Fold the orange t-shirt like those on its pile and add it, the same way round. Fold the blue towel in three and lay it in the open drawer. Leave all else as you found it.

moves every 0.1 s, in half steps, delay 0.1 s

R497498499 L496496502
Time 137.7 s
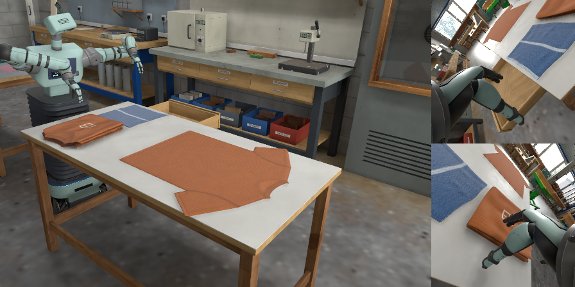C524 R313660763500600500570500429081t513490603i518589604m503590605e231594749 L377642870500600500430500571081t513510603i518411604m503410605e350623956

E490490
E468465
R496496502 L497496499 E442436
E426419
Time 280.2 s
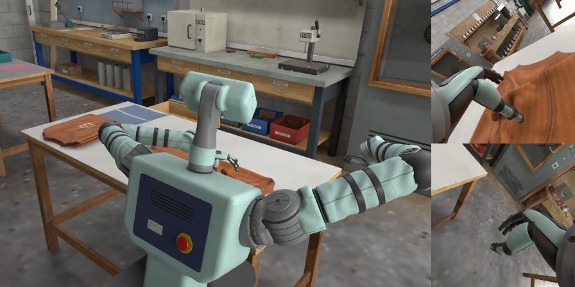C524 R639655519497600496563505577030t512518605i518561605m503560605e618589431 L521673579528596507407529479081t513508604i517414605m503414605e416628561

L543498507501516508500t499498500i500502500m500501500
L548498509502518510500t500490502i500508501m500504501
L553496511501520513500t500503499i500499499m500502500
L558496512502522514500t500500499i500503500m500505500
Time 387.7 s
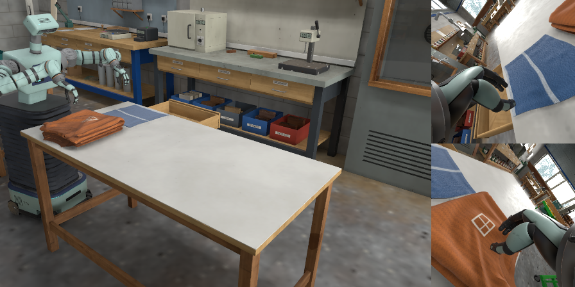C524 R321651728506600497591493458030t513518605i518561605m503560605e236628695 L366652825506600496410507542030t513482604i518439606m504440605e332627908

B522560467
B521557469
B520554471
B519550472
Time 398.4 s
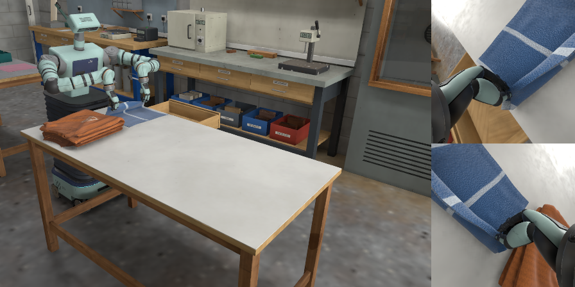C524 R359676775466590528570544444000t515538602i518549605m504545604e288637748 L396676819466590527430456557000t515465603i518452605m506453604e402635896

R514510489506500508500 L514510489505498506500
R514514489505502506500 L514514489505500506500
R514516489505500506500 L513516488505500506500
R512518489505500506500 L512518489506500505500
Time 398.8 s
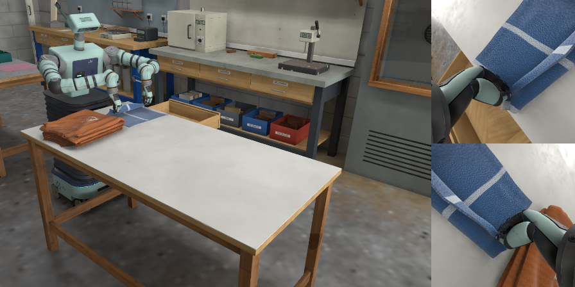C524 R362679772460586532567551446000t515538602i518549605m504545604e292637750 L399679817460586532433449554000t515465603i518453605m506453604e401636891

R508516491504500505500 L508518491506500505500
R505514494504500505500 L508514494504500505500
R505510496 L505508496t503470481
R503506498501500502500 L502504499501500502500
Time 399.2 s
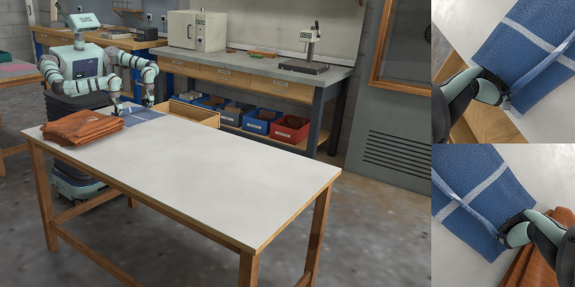C524 R365683770456583535565556448000t515538602i518549605m504545604e295639753 L401683815457583535435444552000t515465603i518453605m506453604e400638887

L500500500
hold
hold
hold
R500500500501500502500 L500500500
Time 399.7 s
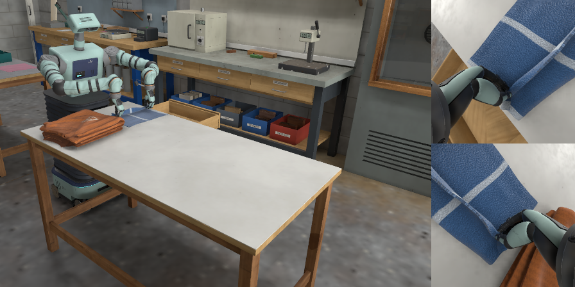C524 R365684770456583535565556448000t515538602i518549605m504545604e295640753 L402684814456583535436444552000t515465603i518453605m506453604e399638886

R502502499 L502504499501500502500
R502506499502500503500 L503506498504500505500
R502508496505500504500 L503506498504500505500
R502506496 L503506498502500503500
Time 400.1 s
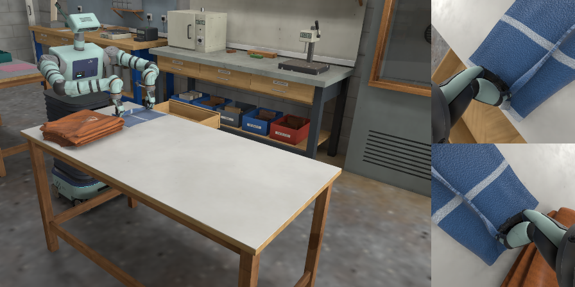C524 R366685770454581536564558449000t515538602i518549605m504545603e296640754 L402685814454581536437442551000t515465603i518453605m506453604e399639885

R502502499501500502500 L502504499t502470482
R502498499t501521489i498481492m500494497 L500498500t501477488i498518492m498509496
Rt499504498i499493497m500501500 L500496500t499494498i499506498m498502499
R498494501498500497500t497492502i499501500m499505502 L500494500498500497500t497506501i499497500m498497500
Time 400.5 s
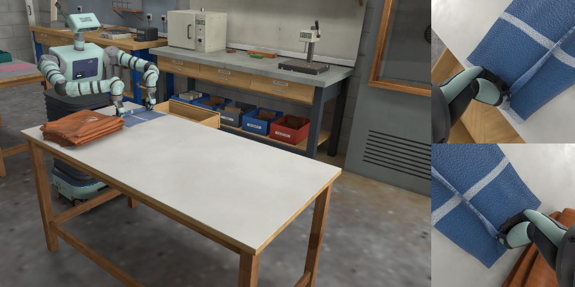C524 R366687769453580538563560450000t515538602i518549605m504545604e298641755 L403687813453580537438440550000t515465603i518453605m505453605e398639883

R498494501495500494500t497491502 L500494500496500495500t497507501i498497500m499497500
R498494501495500494500t497486502i499505500m500509502 L498494501495500494500t497511501i499493500m499493500
R498494501495502494500t498492501i500503500m500505500 L498492501495500494500t498507501i500496500m500496500
R498492501495500494500t500492500i500506500m500506500 L498492501495500494500t499507500i500494500m500494500
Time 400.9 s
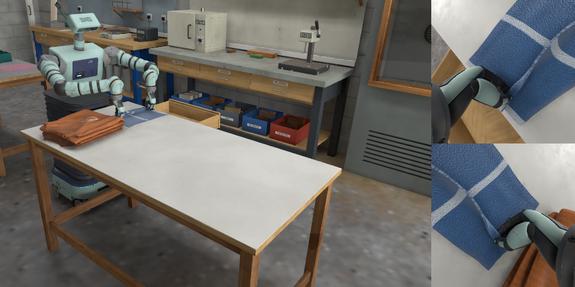C524 R367686769456582536565557449009t513529604i517551605m503551605e297641754 L404686813456582536436443552010t513472604i517449605m503449605e399639884

R499492498494500495500t500498500i500502500m500502500 L497494500495500494500t500503500i500497500m500498500
R499494498492500493500t500495500i500506500m500505500 L498494501494500492500t501505500i500495500m500495500e498512504
R498494501494500492500t500498500i500503500m500502500e496512501 L498494501492500493500t501502500i500497500m500497500
R500492503494500492500t500494500i500506500m500506500 L498494501492500493500t500505500i500494500m500494500
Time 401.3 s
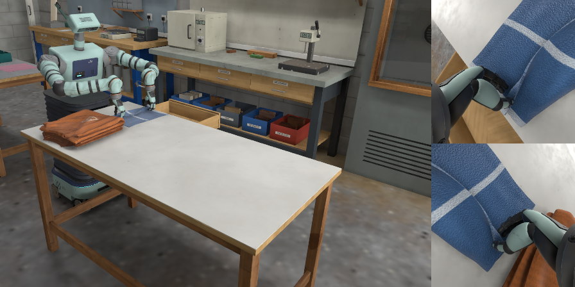C524 R367686768460586532567551446021t512522604i518556605m503556605e295641753 L404685813460586532433449554021t512478604i517444605m503444605e399640886

R498494501494500492500t500498500i500502500m500502500 L498494501494500492500t500503500i500497500m500498500
R498494501493500490500t500494500i500506500m500506500 L498492501493500490500t500506500i500494500m500495500
R498494501493500490500t500498500i500502500m500502500 L498494501493500490500t500503500i500498500m500498500
R497492500494500492500t500493500i500506500m500506500 L498494501494500492500t500506500i500494500m500494500
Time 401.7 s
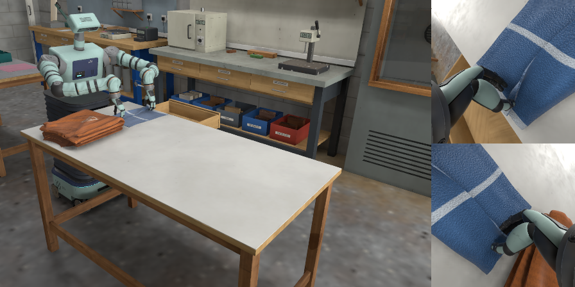C524 R367685768466590528570544444030t512518604i518561605m503561605e293643753 L404685812466590527430456556031t513482604i518439605m503439605e399641889

R498494501495500494500t500498500i500501500m500502500 L498494501495500494500t500503500i500498500m500497500
R498496501496500495500t501493500i500506500m500507500 L498494501496500495500t500506500i500494500m500494500
R498496501498500497500i500505500 L500496500498500497500t500505500
hold
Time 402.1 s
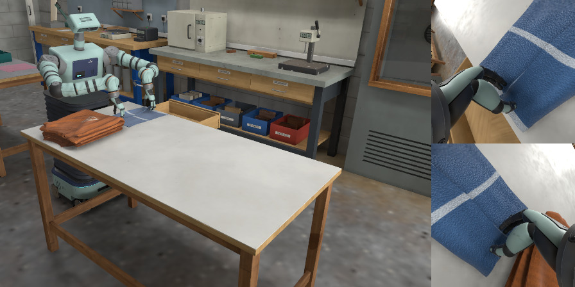C524 R368684768471593524572538442040t512513604i518565605m503566605e291643752 L404684812471593524428462558041t512487604i518434605m503434605e400641890

Rt500498500
L497496502
hold
R498496501t500501500i500499500m500499500 L498496501t500499500i500501500
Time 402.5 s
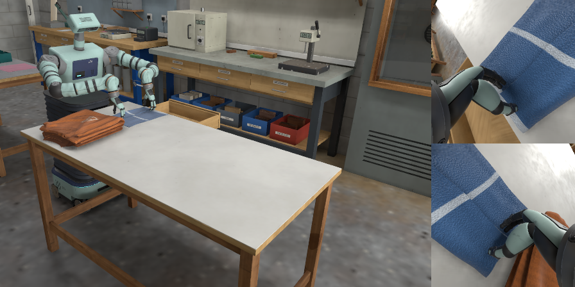C524 R368684768471593524573537442048t513509604i518570605m503570605e291643752 L404684812471593524428463558048t512491604i518431605m503431605e400641890

R502490499496500498500 L502490499496500498500m500501500
R505484496495500496500t500502500i500498500m500498500 L503484498495500496500t500498500m501500500
R507478492494500492500t500505500i500497500 L506478495494500492500t500494500i500503500m500501500
R512474489493500490500t500502500i500498500m500498500 L508474491493500490500t500498500i500502500m500502500
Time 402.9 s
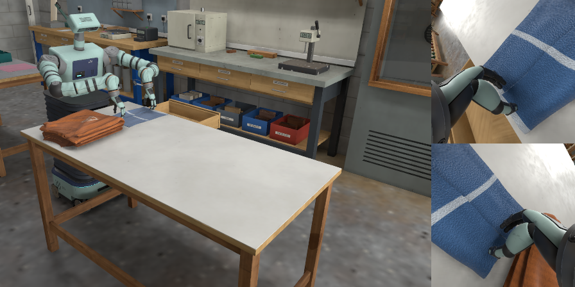C524 R369683768472594522573535441046t513510604i518569605m503569605e291642752 L405683812472594522427465559046t512490604i518431605m503431605e400641891

R515478486492500489500t500506500i500496500m500498500 L512476489492500489500t500496500i500503500
R516482485492500489500t500501500i500498500m500498500 L516482488492500489500t501491499i500506500m500504500
R520490483492500489500t500504500i500497500 L519490486492500489500t500499500i500501500m500500501
R526496481490500490500t500509499i500494499m500496499 L523496480490500490500t500494500i500504500m500503500
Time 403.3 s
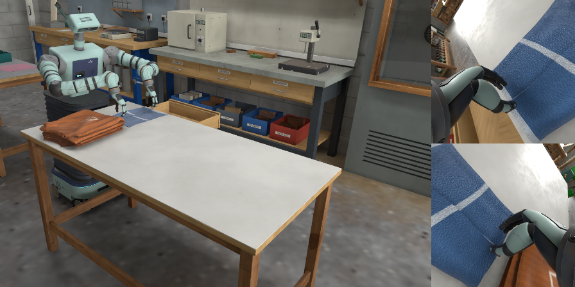C524 R373679764481597516576525440039t513514604i518565605m503566605e292641751 L409679809481597516424476561035t513483604i518436605m503434605e400640891

R529500476490500490500t500501500i500498500m500499500 L528500477490500490500t500503501i500499500
R534500472492500489500t500506499i500495499m500496499 L532500473492500489500t500501500i500501500
R537502470492500489500t500498500i500501500m501500500 L536502471492500489500t500502500m500502500
R537504470490500487500i500500501m500498500 L536504468490500487500t500499500i500502500m500502500
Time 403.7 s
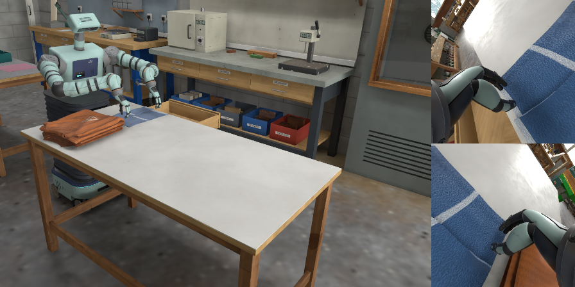C524 R381679758488599509577515438030t513519604i518560605m503563605e294642753 L416679803488599509423485562035t513484604i518437605m503436605e399641888

R533504471492500489500t500501500i500500501 L536504471492500489500t500496500m500501500
R529504476493500490500t500507499i500495499m500498499 L531504474491500492500t501488498i500507499m500503499
R523506480494500492500t500501500i500498499m500497500 L523506480494500492500t500499500i500501500m500501500
R516508485t500506499i500494499 L516508485496500495500t501490498i500507499m500505499
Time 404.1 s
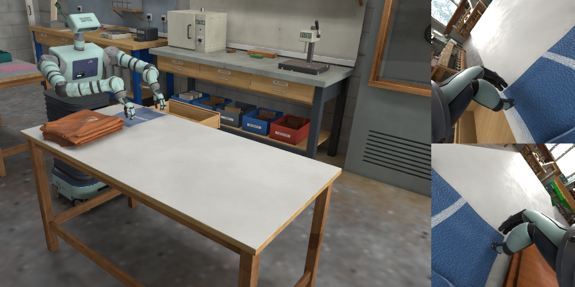C524 R389681751495600504578506438026t513522604i518558605m503562605e298643756 L425681796495600504422494563025t513477604i517441605m503438605e398643884

R510510493t500497501i500502501m500499501 L511508492t499504501i500499501m500502501
R505512496m500499501 L504510495
R503514498499500498500m500499500 L502516499t499506501
R500518497 L502518499i500499500
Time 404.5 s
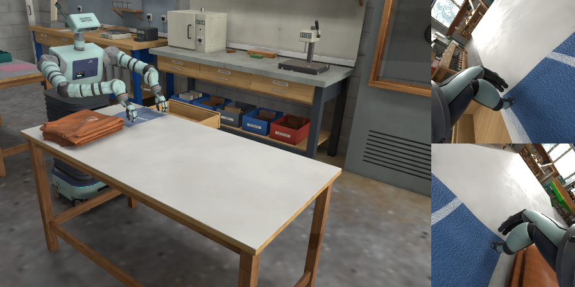C524 R391684749496600503578505438027t513521604i518559605m504560606e299644758 L427684794496600503422495563025t513479604i517441606m503441605e396644881

R502518499 L502518499
R502516499 L502516499
R500512500 L500512500
R498506501 L498506501
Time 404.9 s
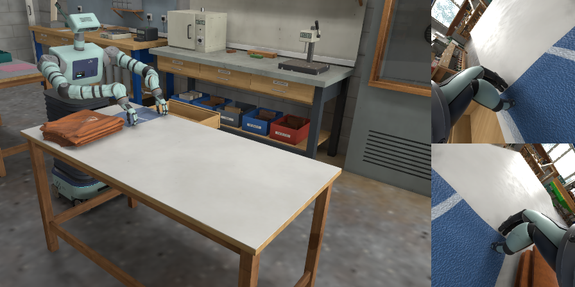C524 R392689748497600503578504438027t513520605i518560606m504559605e300646759 L428689794496600503422495563027t513481604i518441605m503441606e395646881

L498502501
Lm500499500
Rt500499500
hold
Rt499500500i500499500
Rt500505499i500496499m500499499 L497500502t501494499i500504499m500502499
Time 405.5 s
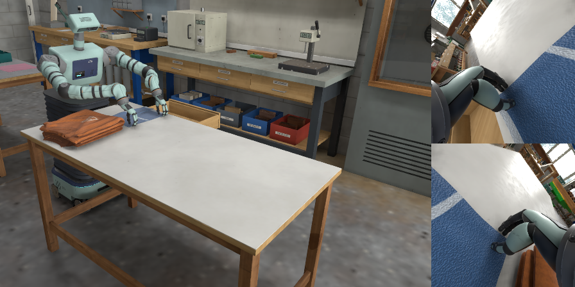C524 R392689749497600503578504438028t513519604i518560605m504559605e300646759 L428689794497600503422496563028t513481604i517441605m503440605e395646880

R497502502t501512497i500492498m500496499 Lt501488497i500508498m500505498
R495502504501500502500t502522494i500486496m500493498 L497500502t502478494i500514496m500508498
R495500504t503530488i499482493m500490497 L495500504t503471488i499518493m500510497
R495498504t503528487i499482493m500490497 L495498504501500502500t503474487i499517493m500510497
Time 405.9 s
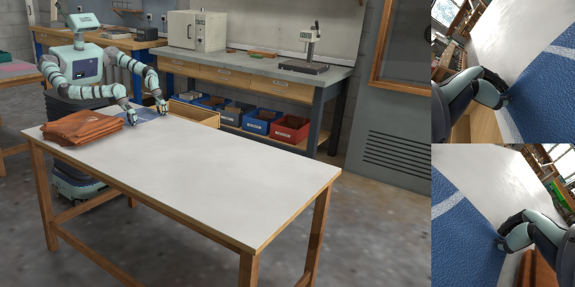C524 R392689749496600503578505438007t514533601i518550603m504554604e300646759 L427689794496600503422495563006t514467601i517451603m503446603e395646880

Rt503520490m500492498 L495496504t502480490
R494496502501500502500t503518491i500486495 L495496504t503482491i501513495
R492498503t503517492 L495496504501500502500t503482491i501514495m501506498
R495498504501500502500t503515494i501487496 L495498504t503482492
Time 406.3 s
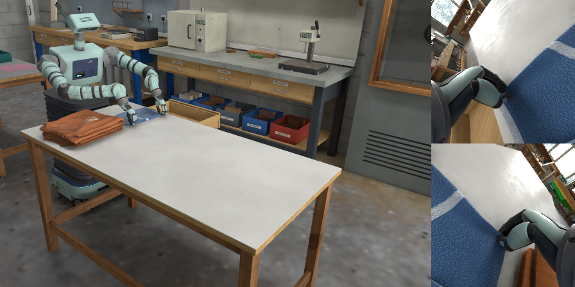C524 R391689749496600504578506438000t513536601i516549603m503549603e300646759 L427689794495600503422494563002t514465601i517451603m503450603e395646881

R495498504t502514494m501496499 L495498504t502481491i499515494m501507498
R495498504501500502500t502513494 L496498505501500502500m500507498
R495500504502500503500t502516493i500486495m500494499 L496498505502500503500t503479489i500517493m500508497
R495500504m500494498 L495498504t503478489i500518493m500508497
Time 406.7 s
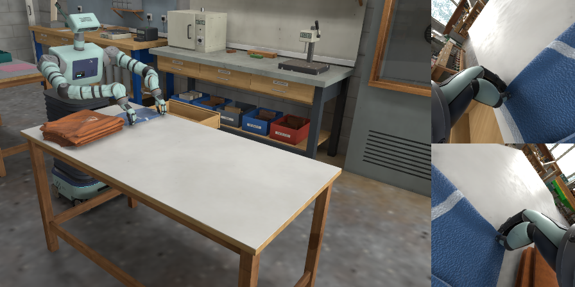C524 R391689750495600505578507438000t514536602i517549604m504549604e299646759 L426689795494600504422493563001t514465602i516451604m504451604e395646881

R495500504502500503500t502520490i499483493m500493497 L495498504504500502500t503475486i501520491m500509496
R495500504504500505500t503524486i498480491m500492496 L497498502504500502500t504473484i501521490m500510496
R495500504504500505500t503526485i498479490m500491496 L497498502502500503500t504472483i499522489m500511495
R497502502504500505500t504528483i499478489m501491495 L497498502504500505500
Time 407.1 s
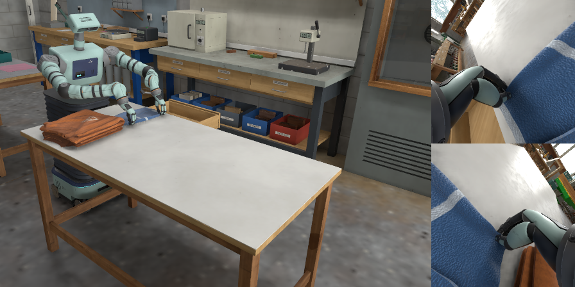C524 R390689750492599507578511438000t514536602i518548604m503547604e300646759 L426689795492599506423490562001t514465602i517452604m503452604e395646880

R498502501504500505500i497477489m501491496 L498500501505500506500t504471483
Rt503529482 Li499522488
R498502501501500502500i498476488 Lt504470482m502510495
R497502502m500491496 Li499523488m502511495
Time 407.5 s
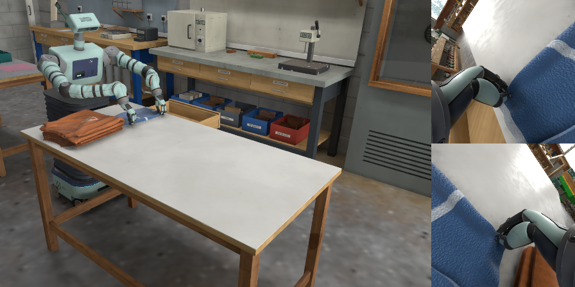C524 R390689750490599509577513438000t515536602i518548605m504545603e301645760 L426689795489599508423486562000t514465602i517452604m502453604e395645879

Rt503530481m501491495 L498498501
R495498504499500498500 L497494502499500498500
R494494505498500497500i498476487 L496490505496500495500
R492486506494500495500 L493484508494500492500
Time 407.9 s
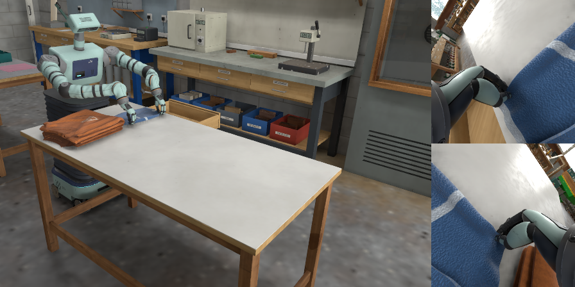C524 R390689750490599508577513438000t515536602i518548605m505545604e301645759 L425689795490599508423487562000t514466602i517452604m505453604e395645879

R489478508491500492500 L490478507493500490500i499523488
R487474510493500490500 L489474508493500490500t503470482
R489476508493500490500 L489476508493500490500
R492482506494500492500 L492480506494500492500t503469482
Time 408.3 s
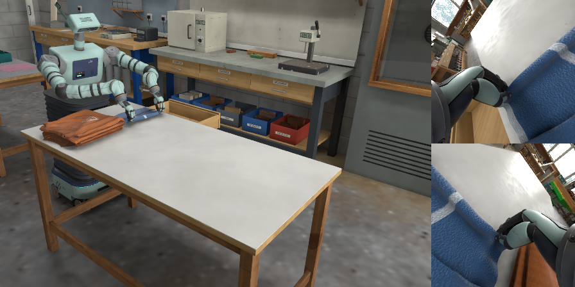C524 R388685752496600503578505438000t515536602i518548605m505545604e297646757 L424685796496600503422495563000t515466602i518453605m505453604e397645884

R494486505496500495500 L494486505496500495500
R495490504 L497492502i498524487m499511494
hold
Lt503469481
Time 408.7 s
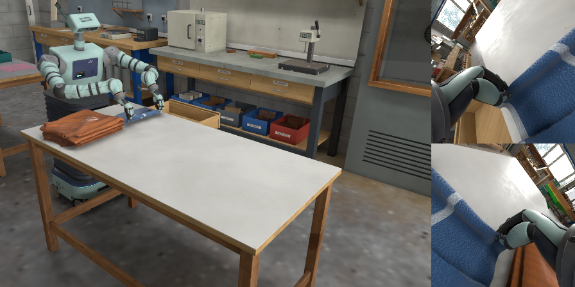C524 R387683752500600500578500437000t515536602i518548605m505545604e295646755 L423683797500600500422500563000t515465603i518452605m504453604e397645886

Lm501512494
R498496501499500498500 L497496502i498525487
R495492504498500497500 L495492504497500500500
R492488506496500495500 L492488506495500496500
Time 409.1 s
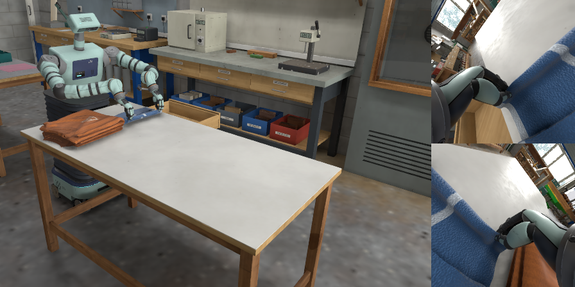C524 R387682752501600500578499437000t515536602i518548605m505545604e295646755 L423682797500600500422500563000t515465603i518452605m506454604e398645886

R487482510495500494500 L488480511494500492500
R482476513491500492500 L484476515493500490500
R479474516489500488500 L480474517492500489500
R479476518490500487500 L479474518490500487500
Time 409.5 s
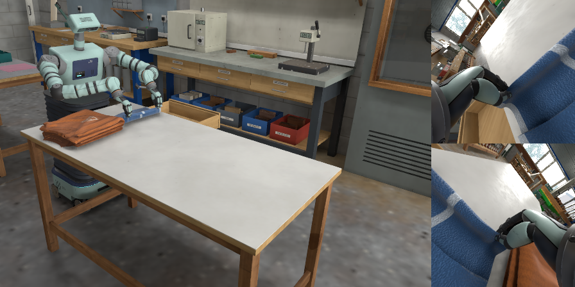C524 R385678754507600494578491438000t515536602i518548605m505545604e292646753 L421679799506600495422508563000t515465603i518453605m507454604e398645890

R479480516490500487500 L479480516489500488500
R480486517492500489500 L479488516489500488500
R480492517491500492500 L479492516492500489500
R479496516491500492500 L480496517493500490500
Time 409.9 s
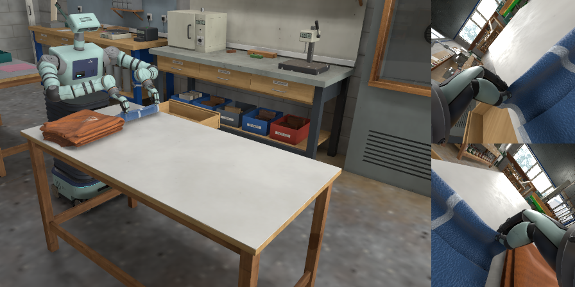C524 R381675757516598487576480439000t515537602i518548605m505545604e287648751 L417675802516598487424521561000t515465603i518452605m507454604e399647896

R479498516493500490500e484506495 L480498517493500490500e500506517
R479498516493500490500m499490495 L480498517493500490500
R479498516493500490500 L480498517493500490500
R479498518494500492500 L478498517494500492500
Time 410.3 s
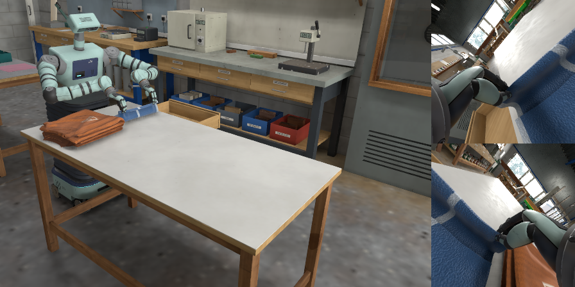C524 R377675760523596482575470440000t515537602i518548605m504545604e283650750 L413675806523595481426530560000t515465603i518452605m507454604e399649901

R479500518492500493500 L479498516494500492500
R480498517491500492500 L479498516492500493500
R481498514494500492500 L480498517492500493500
R481498514494500492500 L482500516494500492500
